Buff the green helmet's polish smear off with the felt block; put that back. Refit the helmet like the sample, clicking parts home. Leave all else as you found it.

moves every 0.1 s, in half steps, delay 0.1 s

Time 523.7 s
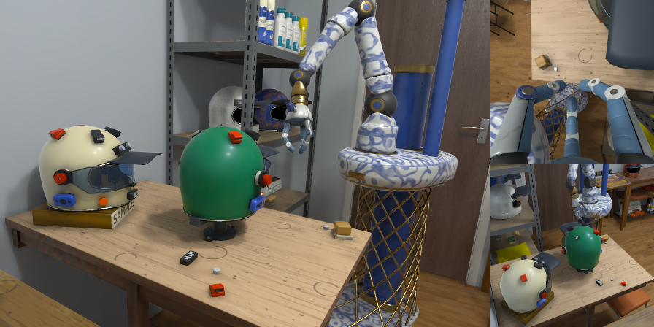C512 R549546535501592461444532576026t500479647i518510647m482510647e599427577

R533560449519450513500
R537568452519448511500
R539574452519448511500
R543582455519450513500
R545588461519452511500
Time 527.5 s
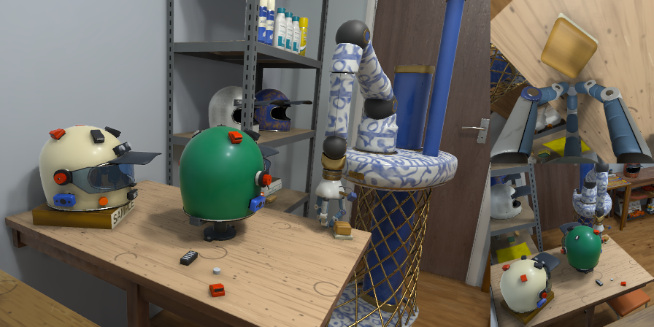C512 R572600512499600499400499500013t500485646i512507646m488507646e579456519

R500466500
R500482500
R500494500
hold
hold
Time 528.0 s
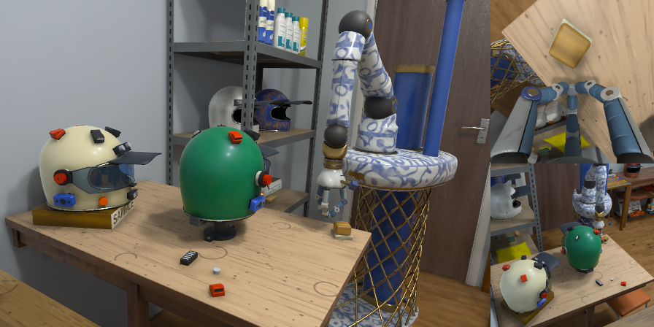C512 R572592513499600499400499499013t500485646i512507646m488507646e581450525

R492490497497498499500
R482476495496496500500
R467456491492494502500
R453436489486492502500e487460588
R444424489482490504500e484456612
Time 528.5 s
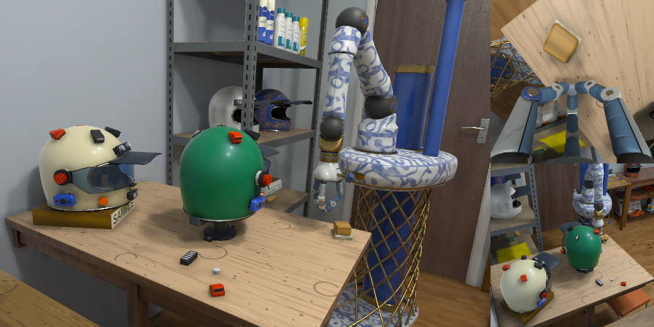C512 R567585511499600494400499496013t500485646i512507646m488507646e580446531

R440418491480490505500i490495495m510493495e491462615
R440416491478488506500
R440416495477488507500
R440416500475490508500
R440416504471490509500
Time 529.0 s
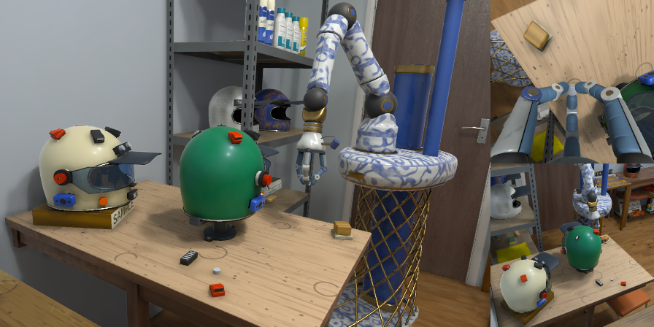C512 R551563509494597476401491487013t500485646i512507646m487507646e579436560

R438418510468492513500
R434420516466494516500
R433428523462494523500
R430438529459496526500
R427452537457500531500
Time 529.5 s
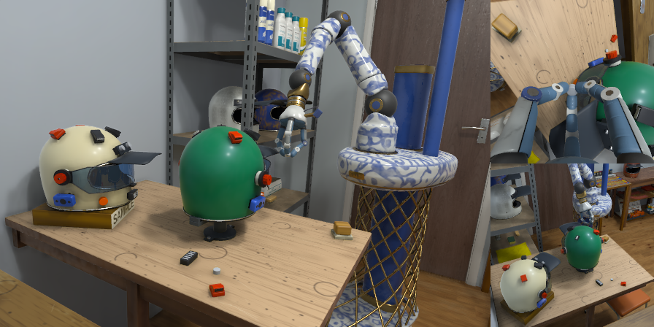C512 R534542513482584449405471485013t500485646i512507646m487507646e584436590

R424466541457502536500
R427484542462504536500i491494495m511494494
R432498539465506534500
R449506529474504525500
R468508517485502516500
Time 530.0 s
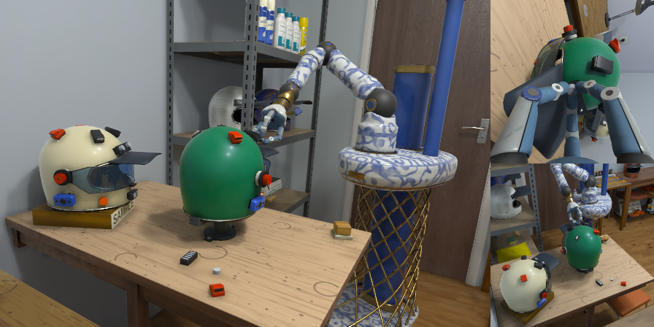C512 R515535523460554426419442502013t500485646i512507646m488507646e582458624

R486506507493502508500
hold
hold
hold
hold
R498500496
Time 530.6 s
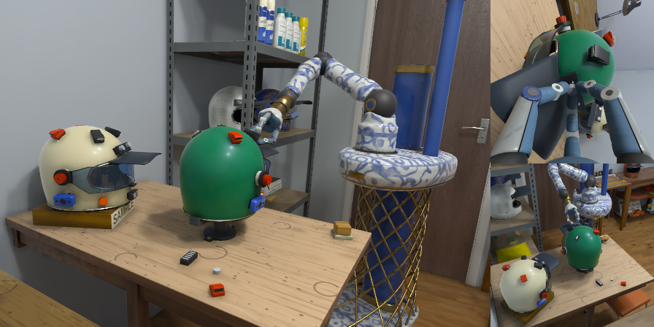C512 R512536524456548424422438506013t500485646i513506646m488507646e581468630

R497502493
R496506486
R495508485501502502500
R494508487
R496504491
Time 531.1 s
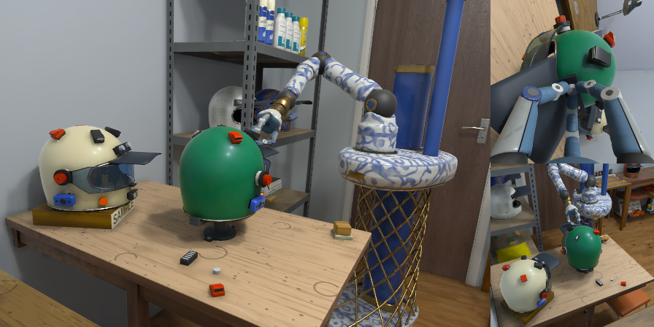C512 R511537522456548424422438506013t500485646i513506646m488507646e579467628

R497504495
R498502496
hold
hold
R499500498
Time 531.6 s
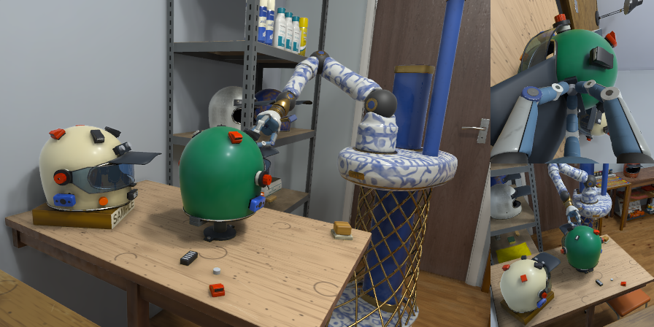C512 R510538521455548425422437506013t500485646i513506646m488507646e577467627

Ri491495496m510493494
Rt500512494i487492493m514490491
R498502496t500522487i475485482m526484480
R497504493t500529480i467481472m533480470
R494506487
R490510483
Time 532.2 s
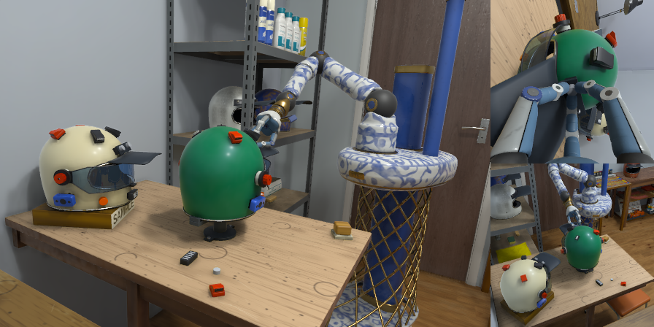C512 R510538520455548425422437506011t500486645i512506645m488506645e577467626

R489512481t500527482
R488512479i467482471m533482471
hold
hold
R488512479
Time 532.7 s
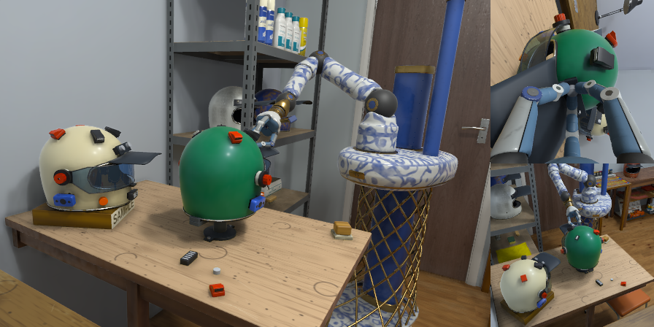C512 R510538520455548425422437506010t500487644i512506645m488506644e576467625

R486512476
R485514474
R484516472
R484518470
R483518468
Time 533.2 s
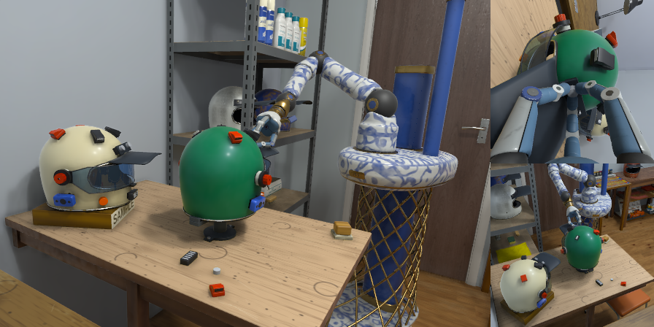C512 R510539520455548425422437506010t500488644i511507644m488507644e575467625

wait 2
R482516471
R483514475
R488510479
R490506485
R496502491
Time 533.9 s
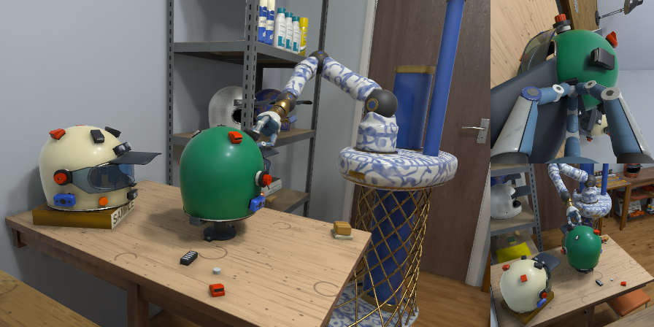C512 R510539520455548425422437506010t500488644i511507644m488507644e575467625

R498498496
R499496498
R502496499
hold
hold
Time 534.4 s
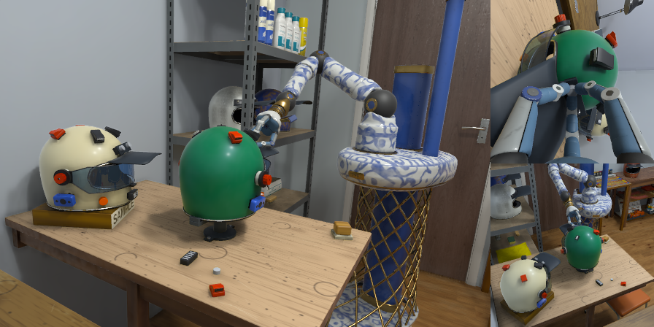C512 R510538520455548425422438506010t500487644i511507644m488506645e577467626

R499498498t500514492i482489488m519489488
R499500498t500501500i499500500m501500500
Rt500499500i501500500m500501500
Rt500499500i501501500m499501500
Rt500499499i501501499m499501499
Rt500499499i501501499
Rt500499499
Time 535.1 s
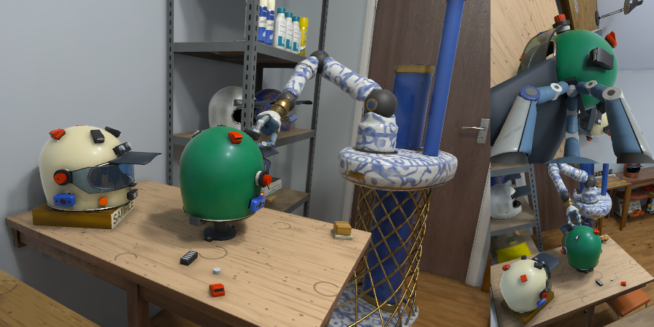C512 R510538520455548425422437506016t500484645i513508644m485508645e577467626

Ri501500500
hold
hold
hold
R501498502
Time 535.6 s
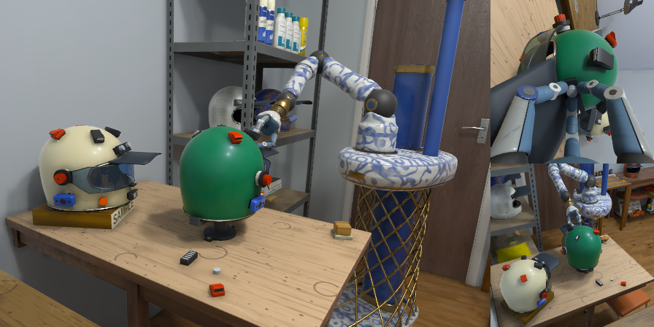C512 R510538520455548425422437506018t500483644i514509644m485508645e577467626

R503496505
R504494509
R507492510
R508492512t500498501i502501501m498501501
Rt500497502i504502502m497502502
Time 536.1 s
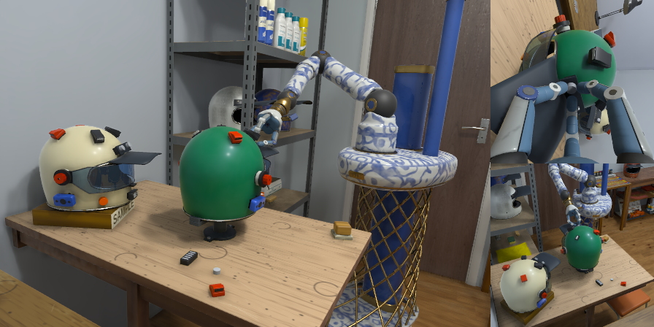C512 R511537522455548425422437506018t500483644i514509644m485508645e579467628

Rt500496502
Rm498502501
R500500500i502501501
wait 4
Rt500504500i496497500m504498500
hold
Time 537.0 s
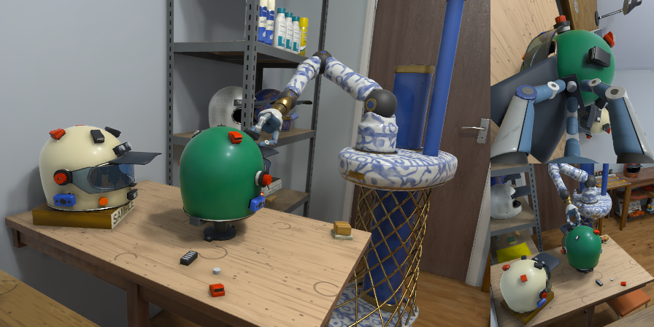C512 R511536523455548425422437506026t500479646i518511646m482511647e580467629

Rt500504500i496497500m504497500
Rt500504500i496497500m504497500
Rt500504500i496498500m504497500
Rt500504500i495498500m505498500
Rt500504500i495498500m505498500
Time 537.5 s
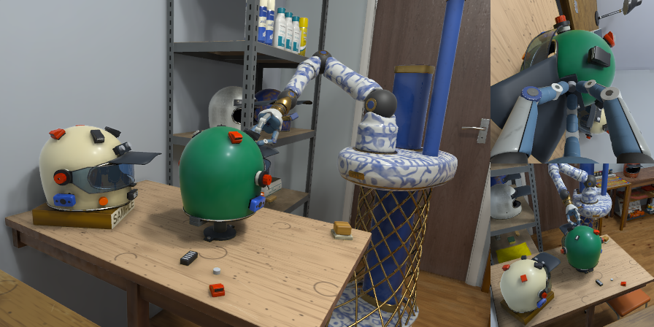C512 R511536523455548425422437506013t500485646i513507647m487507647e580467629

Rt500504501i495497500m505498500
Rt500504501i495497500m505497500
Rt500505500i495497500m505497500
Rt500506500
Rt500509495i489494493m511494493
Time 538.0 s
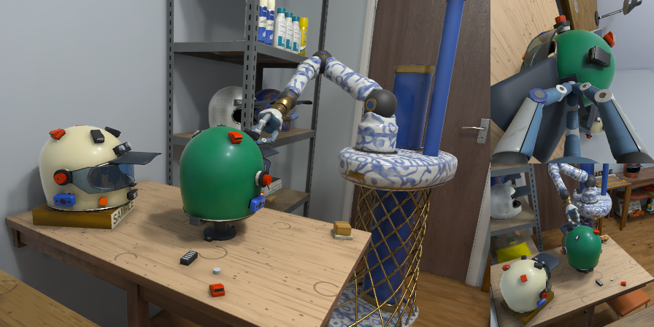C512 R511536523455548425422437506001t500491647i507504648m493504648e580467629

Rt500506497i493496496m507496496
Ri493496496
Rm507496497
hold
hold
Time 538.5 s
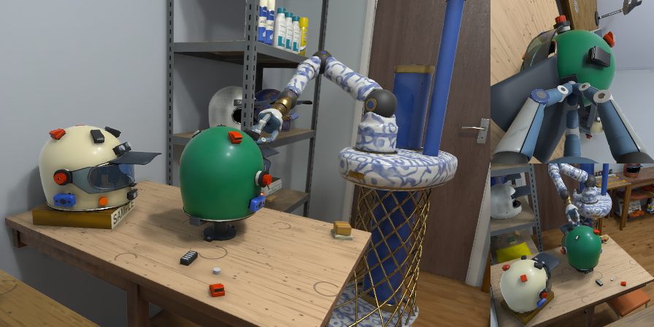C512 R511536523455548425422437506000t500493647i506504648m494504648e580467629

R499500498m506496496
hold
Ri494496496
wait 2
R498502496
R497504495i494496497
R495508489t500510495i488493493m512493493
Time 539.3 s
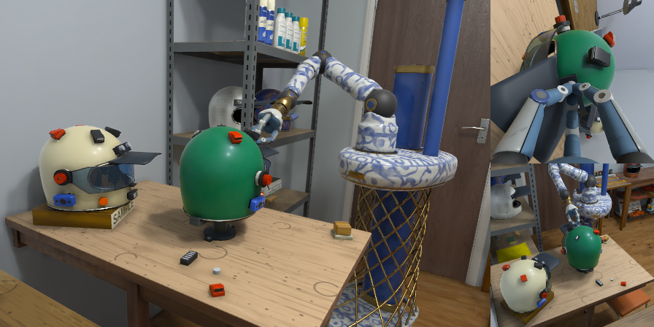C512 R511536523455548425422437506000t500493647i506503647m494503647e580467628

R490510485t500521487i474485480m526485480
R488514479t500530477i464479464m536479464
R486518476t500531477i463479463m537479463
R485518474
R484518472m536479464
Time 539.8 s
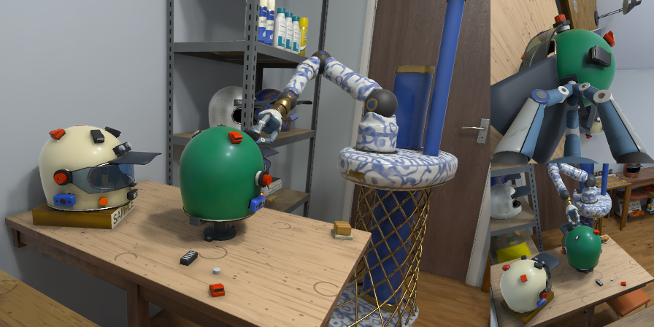C512 R511537522455548425423437506000t500495646i505503646m495503646e578467627

hold
hold
R493510486t500526481i466481469m533481469
R501502497t500513491i481489485m519489485
R505496506t500497499i500500498m499500498
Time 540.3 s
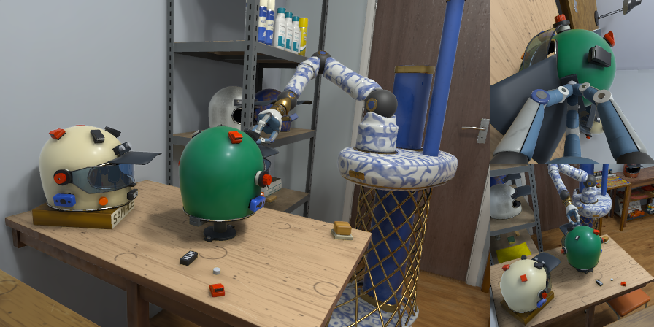C512 R511537522455548425422437506000t500495646i505503646m495503646e579467628

R509492509t500491500i508504500m492504500
R507492510t500492501
hold
hold
hold
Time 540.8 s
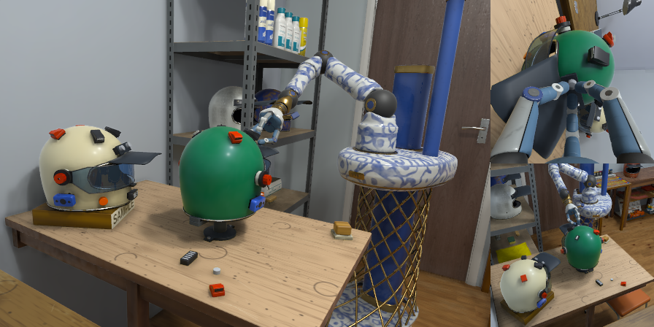C512 R512536524455548425422437506013t500485647i512507646m488507646e581467629

hold
R502486504500498500500t500494500i505503501m495503501
R504470509t500489500i510506501m490506501
R508444516500496500500t500485500i514508500m486508500
R510420522502496499500t500483500i515509500m484509500
R512408525t500484500i515509500m485509500
